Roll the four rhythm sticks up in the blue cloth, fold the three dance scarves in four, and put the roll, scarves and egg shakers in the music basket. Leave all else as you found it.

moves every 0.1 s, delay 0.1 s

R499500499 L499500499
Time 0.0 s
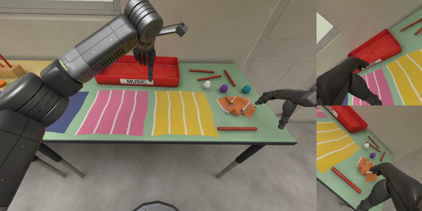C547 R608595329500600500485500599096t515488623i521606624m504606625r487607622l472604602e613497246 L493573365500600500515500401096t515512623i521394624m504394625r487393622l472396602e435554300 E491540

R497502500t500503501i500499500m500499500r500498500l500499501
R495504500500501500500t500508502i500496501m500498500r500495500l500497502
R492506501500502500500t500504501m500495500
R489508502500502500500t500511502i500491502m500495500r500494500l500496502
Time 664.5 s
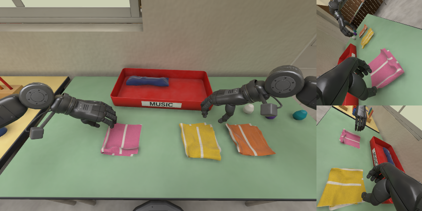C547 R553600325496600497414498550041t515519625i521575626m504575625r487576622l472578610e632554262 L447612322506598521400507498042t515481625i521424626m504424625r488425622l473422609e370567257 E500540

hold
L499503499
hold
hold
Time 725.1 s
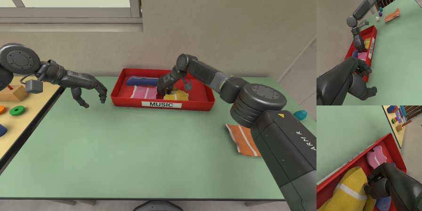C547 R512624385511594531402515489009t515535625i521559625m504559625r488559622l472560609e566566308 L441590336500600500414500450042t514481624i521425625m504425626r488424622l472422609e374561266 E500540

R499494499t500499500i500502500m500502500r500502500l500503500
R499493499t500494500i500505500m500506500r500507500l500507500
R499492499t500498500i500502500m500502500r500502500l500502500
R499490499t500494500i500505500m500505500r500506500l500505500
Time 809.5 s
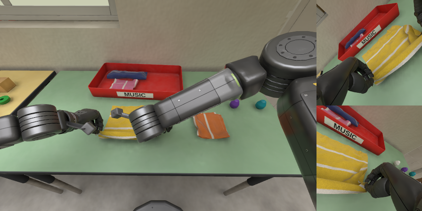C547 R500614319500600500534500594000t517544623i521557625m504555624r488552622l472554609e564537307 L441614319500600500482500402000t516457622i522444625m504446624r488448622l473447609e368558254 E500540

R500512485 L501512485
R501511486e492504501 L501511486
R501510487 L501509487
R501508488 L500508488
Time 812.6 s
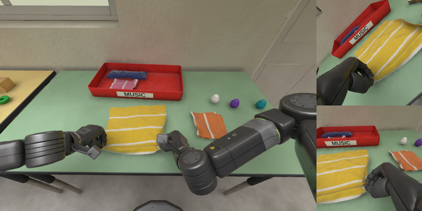C547 R505621308445581519542507590000t516543623i521557625m504556624r488553622l472555609e592567301 L445623308500600500482500402000t516457622i522444625m504446624r488448622l473447609e368560254 E500540

R503501499t499491501i500503500m500504501r500507500l500506500e505508496
R505500499t500488501i500508501m500508501r500509500l500509500e505504495
R506499499t500496500i500502500m500502500r500504501l500504500
R507498498499499499500t500493500i500507500m500507500r500508500l500508500
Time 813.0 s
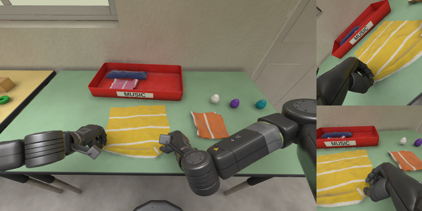C547 R507620307445581519542507591018t515530624i521563625m504563625r488563622l472565609e596570299 L445623309500600500482500402000t516457622i522444625m504446624r488448622l473447609e368560254 E500540

R509498498498498497500t500498500i500502500m500501500r500502500l500502500
R511496500496496495500t500494500i500507500m500506500r500507500l500506500
R513494500494495493500t500498500i500502500m500502500r500502500l500502500
R511492500493493491500t500495500i500504500m500505500r500505500l500505500
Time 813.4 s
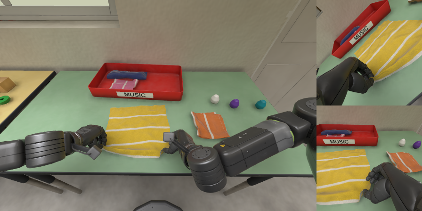C547 R511619307450586513538509592028t515526624i521568625m504568625r488569622l472571609e601566297 L445623309500600500482500402000t516457622i522444625m504446624r488448622l473447609e368560254 E500540

R508490500493492490500
R504489501494490489500
R501489500496489488500e493472505
R499488500497489488500e490474506
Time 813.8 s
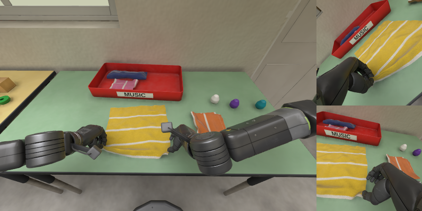C547 R514615307462593500528511595033t515523624i521570625m504571625r488572622l472573609e601555297 L445623308500600500482500402000t516457622i522444625m504446624r488448622l473447609e368560254 E500540

R499489500497490489500e489478504
R499490501497492491500
R499493500498494493500
R500497500499497496500
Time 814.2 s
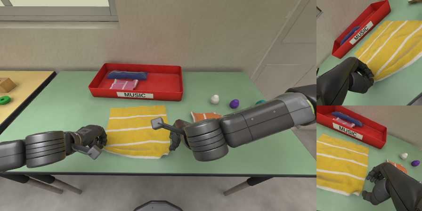C547 R514611307474596493519512598033t515523624i521570625m504571625r488572622l472574609e599550299 L445623309500600500482500402000t516457622i522444625m504446624r488448622l473447609e368561254 E500540

hold
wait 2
R497505499501498498500
R493510499503496495500
R490515499504494492500
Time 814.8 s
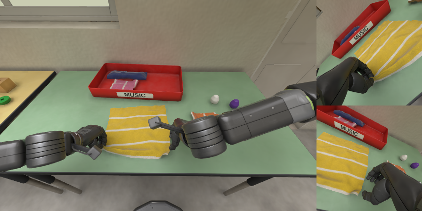C547 R514611307478597492516511598033t515523624i521570625m504571625r488572622l472574609e597548300 L445623309500600500482500402000t516457622i522444625m504446624r488448622l473447609e368561254 E500540

R489518499505493491500
R489518499505492490500
R491518498506492490500t500501500r500499500l501499500
R494516499505493491500
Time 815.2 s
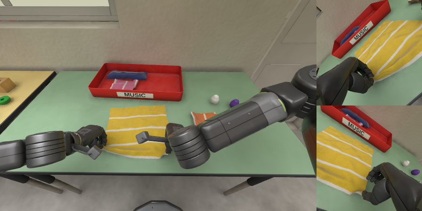C547 R510618307490599497508504600033t515523624i521570625m504571625r488572622l472574609e586550305 L445623309500600500482500402000t516457622i522444625m504446624r488448622l473447609e368561254 E500540

R496514498504495494500e481502506
R498512499502497497500
R499512500
R500511500
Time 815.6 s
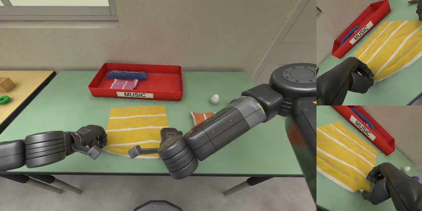C547 R508624306500600502500498600032t515523624i521570625m504571625r488571622l473573609e578552307 L445623309500600500482500402000t516457622i522444625m504446624r488448622l473447609e368560254 E500540

R501510499
R501507499
R501505500
hold
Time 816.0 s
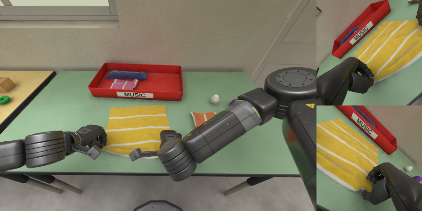C547 R508627306500600502500498600032t515523624i521570625m504571625r488571622l473573609e578554307 L445623309500600500482500402000t516457622i522444625m504446624r488448622l473447609e368560254 E500540

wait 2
R500501499
R500503499
R500504500
R501504500
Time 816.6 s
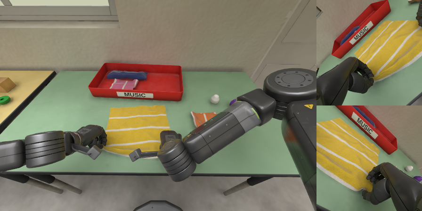C547 R508628306500600502500498600032t515523624i521570625m504571625r488571622l473573609e578555307 L445623309500600500482500402000t516457622i522444625m504446624r488448622l473447609e368560254 E500540

R501504500
R501505500
hold
R501504500
Rt501500501
Rm500499500
hold
R501504499
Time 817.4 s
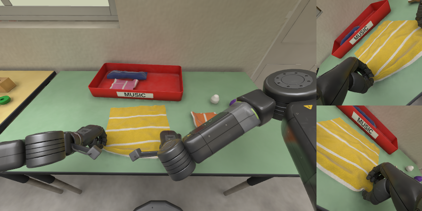C547 R508628307499600502500498600032t515523625i521570625m504570625r488571622l473573609e578555308 L445623309500600500482500402000t516457622i522444625m504446624r488448622l473447609e368561254 E500540

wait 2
Rt501503500i500499500r500496500l500496500
Rt501507499i500497500m500498500r500494500l500494500
R501504499501500499500
Ri500497500
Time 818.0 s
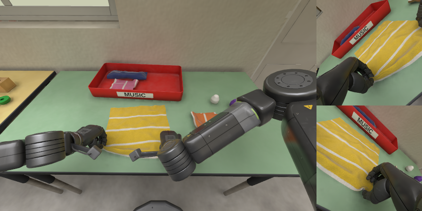C547 R508628306500600502500498600028t515526624i521569625m504569625r488566622l473568609e578555308 L445623309500600500482500402000t516457622i522444625m504446624r488448622l473447609e368560254 E500540

R501503500502501500500t500505499i500497499m500498499r500498500l500498500
Rr500498500l500498500
R501504500502500500500m500498500l500498500
Rt500502500
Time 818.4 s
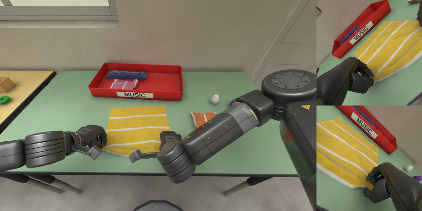C547 R508628306500600503501497600020t515531623i521565624m504567624r488563622l473566609e577555308 L445623309500600500482500402000t516457622i522444625m504446624r488448622l473447609e368560254 E500540

hold
Rr500499500l500499500
Rt500502500i500499500m500499500
hold
Rr500499500l500499500
Rm500499500
Rt501504499i500498500m500498499r500499500
R501503500501500500500t501509498i500496499m500497499
Ri500495499r500499500l500499500
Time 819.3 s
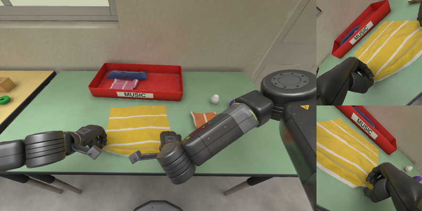C547 R508628306500600504500496600016t515533623i521564624m504565625r488561622l473563609e577555308 L445623309500600500482500402000t516457622i522444625m504446624r488448622l473447609e368560254 E500540

R501502500502500500500
R501502499t500504499m500498500r500498500l500498500
Ri500498500m500498500
R500503499501500500500m500498500r500498500
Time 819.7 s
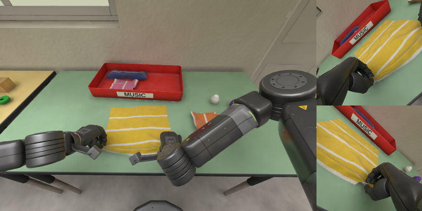C547 R508628306500600506500494600005t516541621i521559623m504563624r488560622l472562609e576556308 L445623309500600500482500402000t516457622i522444625m504446624r488448622l473447609e368560254 E500540

Rt500503499i500498500m500498500l500499500
R501503499501500500500i500498500m500498500r500499500l500499500
Rr500499500
Rm500498500l500499500
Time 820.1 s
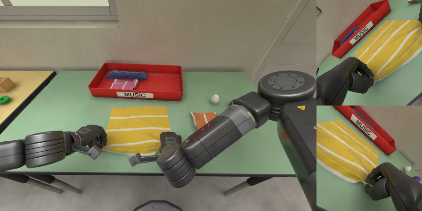C547 R508629306500600508500492600003t516541621i521558624m504561624r488558622l472561609e576556308 L445623309500600500482500402000t516457622i522444625m504446624r488448622l473447609e368560254 E500540

Rt500503499i500498499r500499500l500499500
Rm500498500
hold
hold
Ri500498500
Rt500505499i500497500m500498500
Ri500497499
R501502499i500496499r500499500l500499500
Rt500506498m500497499l500498500
hold
Rr500499500
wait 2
Ri500495499
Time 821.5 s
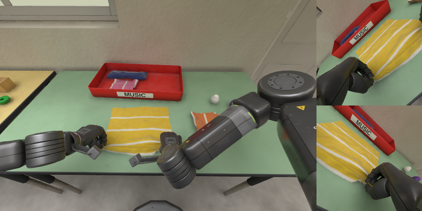C547 R508628306500600508500492600001t516543621i521558624m504559624r488556622l472557609e576556308 L445623309500600500482500402000t516457622i522444625m504446624r488448622l473447609e368560254 E500540

hold
R500502500
R500501500m501497499r500499500
Rl500499500
R501501499t501506498m500498500
Rm500498500
R501500500
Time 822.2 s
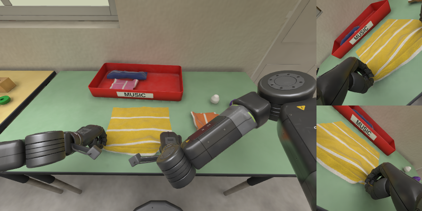C547 R508628306500600508500492600000t516544621i521557625m504558624r488555622l472557609e576556308 L445623309500600500482500402000t516457622i522444625m504446624r488448622l473447609e368560254 E500540

Ri499495498r500499500
hold
Rl500499500
R500500499
R500498500
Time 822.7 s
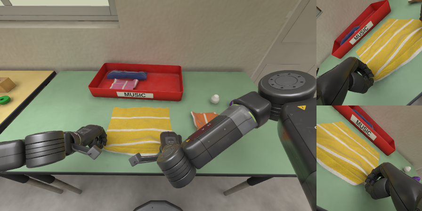C547 R508628306500600508500492600000t516544621i521557625m504557624r488554622l472556609e576556308 L445623309500600500482500402000t516457622i522444625m504446624r488448622l473447609e368560254 E500540

R500497500 L501500500
R501495500 L501499501
R501494501 L501498502
R501491503498500500500 L500497503500499500500
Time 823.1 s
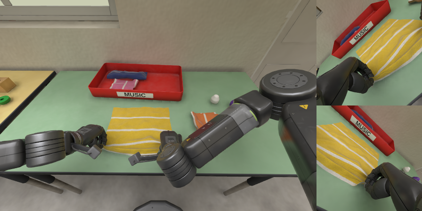C547 R508626307500600508500492600000t515544621i521557625m504556624r488554621l472556609e576555308 L445622309500600500482500402000t516457622i522444625m504446624r488448622l473447609e368560254 E500540

R500489506497500500500 L501495503500498500500
R500486509496500500500 L501492505500498501500
R500483511496500500500 L502490506500498501500
R500482512496500500500m500499500e508483496 L501488508501498500500
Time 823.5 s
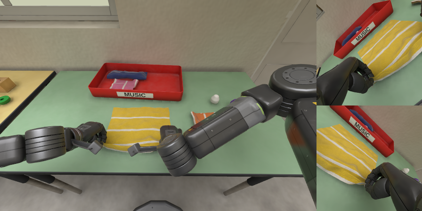C547 R508621309500600503500497600000t515544621i521557625m504556624r488554621l472556609e579552307 L445620311500600500485500401000t516457622i522444625m504446624r488448622l473447609e369560256 E500540

R500480513 L501485510
R500478515 L500482512
R500476517t501506498i500494498 L501477515
R501474518 L501474516
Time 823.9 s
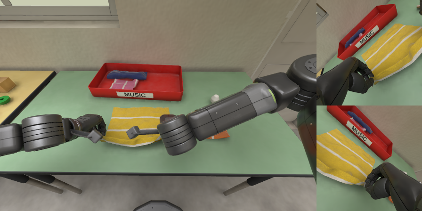C547 R508612315500600501500499600000t515544621i521557625m504555624r488554621l472556609e582545305 L445613315500600501486501401000t516457622i522444625m504446624r488448622l473447609e370558258 E500540

R500473516 L500471515
R500471513e506483495 L500470513
R500470511r500499500e504482494 L500469510e503489506
R500469508499500500500e503481494 L500468508e504485505
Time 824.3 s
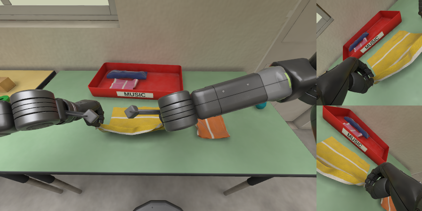C547 R507600321500600501500499600000t515544621i521557625m504555624r488554621l472556609e585538303 L445601321500600501486501401000t516457622i522444625m504446624r488448622l473447609e371554260 E500540

R499466507e502480493 L499466507e504485504
R499466506 L499466506
R499466505 L499466505
R499466504 L499465504
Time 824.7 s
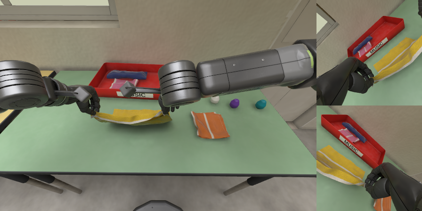C547 R507585324500600500500500600000t515544621i521557625m504555624r488553621l472556609e586530300 L445585324500600501486501401000t516457622i522444625m504446624r488448622l473447609e372548262 E500540

R498467502 L498466502
R498467500 L498467501
R498468498e498482493 L499468498
R498469496e498481492 L499469496
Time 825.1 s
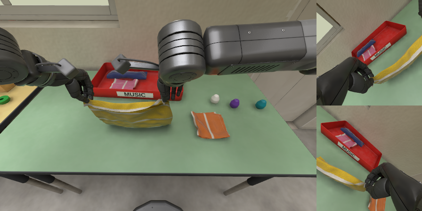C547 R506573325500600500500500600000t515545621i521557625m504555624r488553621l472556609e586525298 L444573325500600501486501401000t516457622i522444625m504446624r488448622l473447609e373545263 E500540

R499471494 L498471494
R499474493 L498474493
R499478493 L499478493
R499482493 L500483494
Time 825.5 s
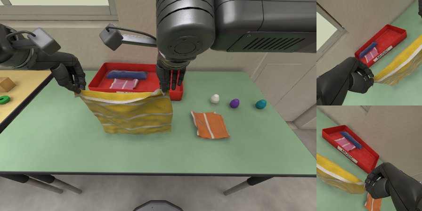C547 R505562323500600500500500600000t515545621i521557625m504555624r488553621l472556609e585519296 L443562323500600501486501401000t516457622i522444625m504446624r488448622l473447609e373541263 E500540

R500489495 L500489495
R500495497
L500499499
hold
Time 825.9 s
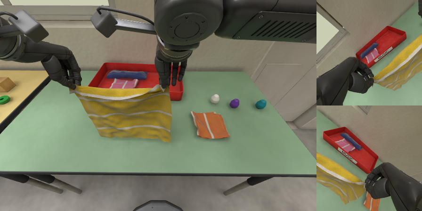C547 R505557321500600500500500600000t515545621i521557625m504555624r488553621l472556609e584516294 L443558321500600501486501401000t516457622i522444625m504446624r488448622l473447609e374539263 E500540

hold
L501500499
hold
hold
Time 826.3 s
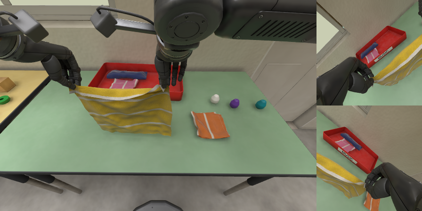C547 R505557321500600500500500600000t515545621i521557625m504555624r488553621l472556609e584516294 L443558321500600501486501401000t516457622i522444625m504446624r488448622l473447609e374539263 E500540

hold
hold
hold
hold
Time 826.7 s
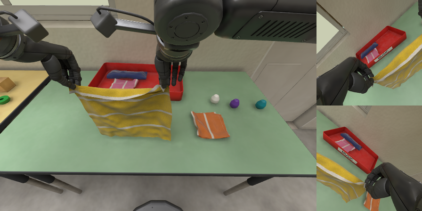C547 R505558321500600500500500600000t515545621i521557625m504555624r488553621l472556609e584516294 L443558321500600501486501401000t516457622i522444625m504446624r488448622l473447609e374539263 E500540

hold
hold
hold
hold
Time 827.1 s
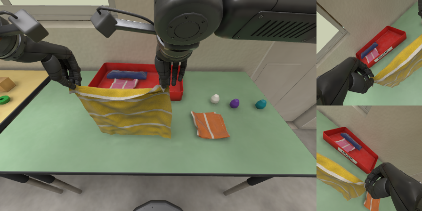C547 R505558321500600500500500600000t515544621i521557625m504555624r488553621l472556609e584516294 L443558321500600501486501401000t516457622i522444625m504446624r488448622l473447609e374539263 E500540

hold
hold
hold
hold
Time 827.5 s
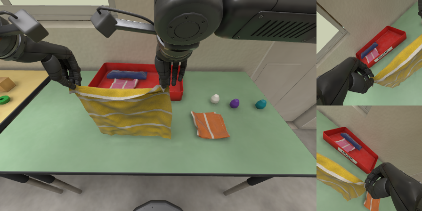C547 R505558321500600500500500600000t515544621i521557625m504555624r488553621l472556609e584516294 L443558321500600501486501401000t516457622i522444625m504446624r488448622l473447609e374539263 E500540

hold
hold
hold
hold
hold
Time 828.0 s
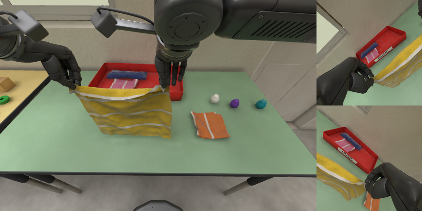C547 R505558321500600500500500600000t515544621i521557625m504555624r488553621l472556609e584516294 L443558321500600501486501401000t516457622i522444625m504446624r488448622l473447609e374539263 E500540

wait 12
R502503496 L500502496
R503506493 L500504493
R503510492 L500507492499500500500e497499493
R503512493 L500509493e497499493
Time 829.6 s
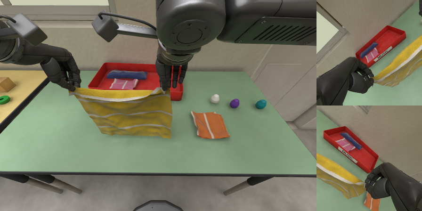C547 R506560319500600500500500600000t515544621i521557625m504555624r488553621l472556609e585517294 L443559319500600500486500401000t516457622i522444625m504446624r488448622l473447609e373539262 E500540

R503513496 L500510496e498502496
R501514499501500501500 L500512499
R500516504 L500514504
R500516508500500500500 L500516508
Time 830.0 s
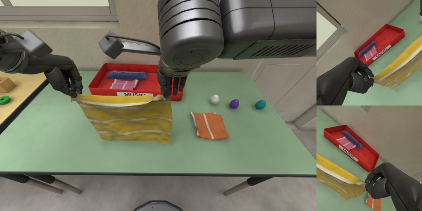C547 R506565319500600501500499600000t515544621i521557625m504555624r488553621l472556609e586518295 L442563319500600500486500401000t516457622i522444625m504446624r488448622l473447609e372541261 E500540

R501516510 L500516510
R500516511 L501517511
R500518514 L501518513
R501519516 L501519516
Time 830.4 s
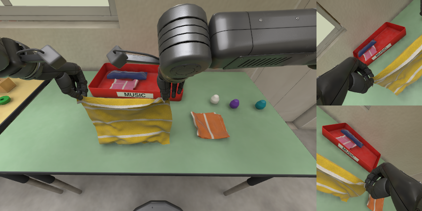C547 R506572324500600500500500600000t515544621i521557625m504555624r488553621l472556609e586523298 L442571324500600499486499401000t516457622i522444625m504446624r488448622l473447609e372544262 E500540

R501520517 L500519518
R501520519 L501520519
R501520520e498509504 L501521519
R501521520e499509504 L500521520
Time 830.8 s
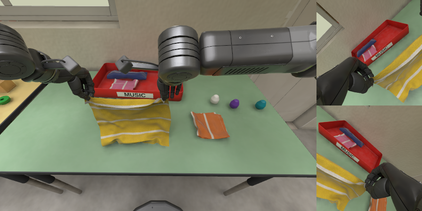C547 R506579331500600500500500600000t515544621i521557625m504555624r488553621l472556609e586528300 L442578330500600499486499401000t516457622i522444625m504446624r488448622l473447609e373546264 E500540

R500520519 L500520520
R500519518 L501519519
R501520518 L501519517
R501520519 L500520518
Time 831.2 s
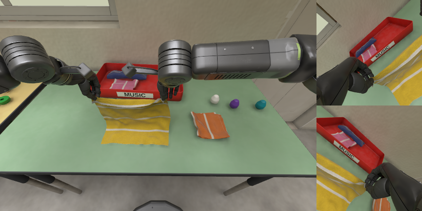C547 R506587339500600500500500600000t515544621i521557625m504555624r488553621l472556609e585532301 L442586339500600499486499401000t516457622i522444625m504446624r488448622l473447609e375548268 E500540

R501520518 L500520518e505504509
R501520518 L500519518e507502510
R501519518 L501519518
R500518518 L501518518
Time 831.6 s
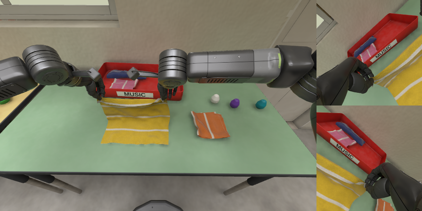C547 R506595346500600500500500600000t515544621i521557625m504555624r488553621l472556609e584538303 L442593346500600499486499401000t516457622i522444625m504446624r488448622l473447609e377550272 E500540

R501519517 L501519517
R500517518 L500517518
R501516519 L500516519
R501517520 L500516520
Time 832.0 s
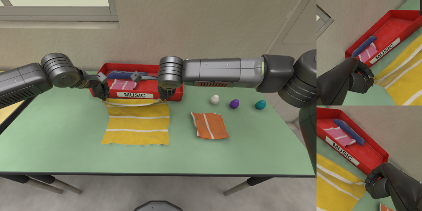C547 R506603355500600500500500600000t515544621i521557625m504555624r488553621l472556609e581544305 L442602355500600499486499401000t516457622i522444625m504446624r488448622l473447609e381554277 E500540

R501516519 L501515519
R500514516 L501514516
R500510509e496503502 L501510509
R501507501 L501507501e501501502
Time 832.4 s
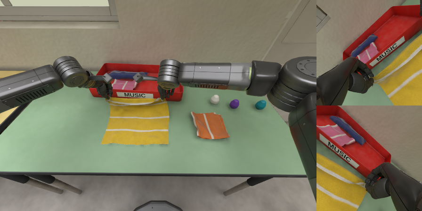C547 R506608362500600500500500600000t515544621i521557625m504555624r488553621l472556609e579547306 L442607361500600499486499401000t516457622i522444625m504446624r488448622l473447609e383556280 E500540

R502503491 L501504490
R502502482 L501502482
R502503477 L501503477
R502505476 L502505476
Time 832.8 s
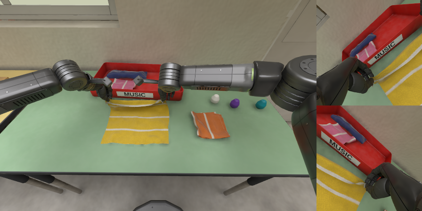C547 R506609357500600500500500600000t515544621i521557625m504555624r488553621l472556609e580546306 L443608357500600500486500401000t516457622i522444625m504446624r488448622l473447609e382556279 E500540

R502507476 L502507476
R502508476 L503508476
R502508476e505499498 L502508476
R501509476 L501508476
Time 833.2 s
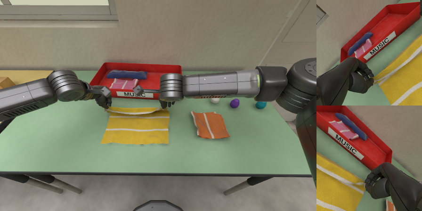C547 R507611348500600500500500600000t515544621i521557625m504555624r488553621l472556609e583547305 L443610348500600500486500401000t516457622i522444625m504446624r488448622l473447609e379557274 E500540

R501509478 L501509478
R501510479 L501510480
R502509481 L502509481
R502509482 L501509481
